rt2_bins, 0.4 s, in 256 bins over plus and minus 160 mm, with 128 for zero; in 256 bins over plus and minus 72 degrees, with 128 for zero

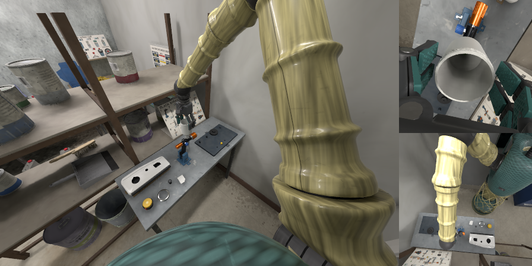R 767 -158 299, 0 0 -100, 84 55 0, 82. Base. Head -19 42. Camera 130 -28 800, 70 -24 -67, -32 -95 0

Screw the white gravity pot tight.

0 128 128 128 128 128 212 68 128 128 128 128 128
